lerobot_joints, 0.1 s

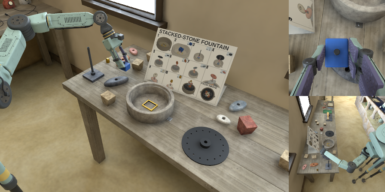R joints -44 107 93 83 48 67 51, 813 -114 137, 5 -53 -85, -99 -10 0, 39. Torso joints 618. Base. Camera 123 -852 785, 57 49 -66, 65 -76 0
{"j1.pos": -44.1, "j2.pos": 107.4, "j3.pos": 93.3, "j4.pos": 83.4, "j5.pos": 48.2, "j6.pos": 67.2, "j7.pos": 50.7, "grip.pos": 33, "t1.pos": 618.4, "forward.pos": 0.0, "left.pos": 0.0, "turn_left.pos": 0.0}

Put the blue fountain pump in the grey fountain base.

{"j1.pos": -41.2, "j2.pos": 108.2, "j3.pos": 93.4, "j4.pos": 87.2, "j5.pos": 49.1, "j6.pos": 64.2, "j7.pos": 46.3, "grip.pos": 25, "t1.pos": 618.4, "forward.pos": 0.0, "left.pos": -0.2, "turn_left.pos": 0.0}
